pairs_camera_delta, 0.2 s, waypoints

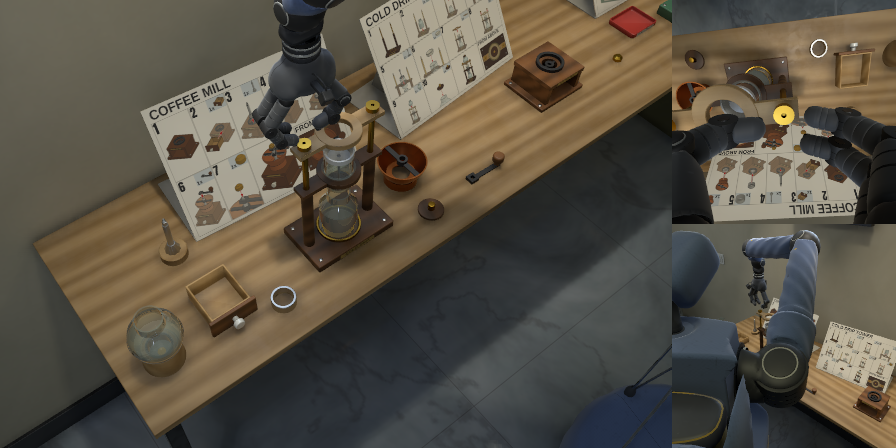R -55 -159 1265, -1 60 80, -88 37 -29, 35, tips 0 -29 158, 15 28 160, -15 27 160. Base. Camera 2059, 0 -59 -81

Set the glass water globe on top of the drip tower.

position x=-10 y=+2 z=-21 rotation rx=+0.4 ry=-8.9 rz=-4.6 grip=+1 thumb thumb_x=+0 thumb_y=+0 thumb_z=+0 index index_x=+0 index_y=+0 index_z=+0 middle middle_x=+0 middle_y=+1 middle_z=-1 | base forward=+0 left=+0 turn_left=+0.0
